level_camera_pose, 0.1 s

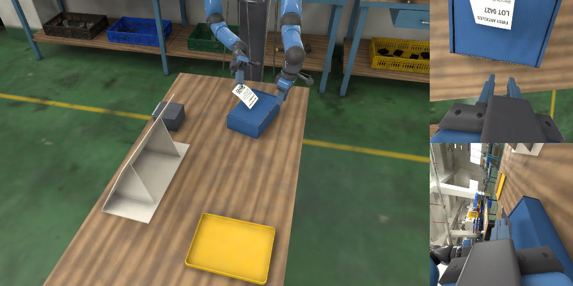R 78 856 1302, -5 23 -97, -41 88 23, 0. L 255 891 1210, -15 99 5, 54 3 84, 29. Base. Camera 1027, -3 69 73, 100 4 0
R520714576495523403459588523000 L564723552485599505554503584029 B500500500

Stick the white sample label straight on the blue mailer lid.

R532714576492523403460588525000 L564723550488599507554501584029
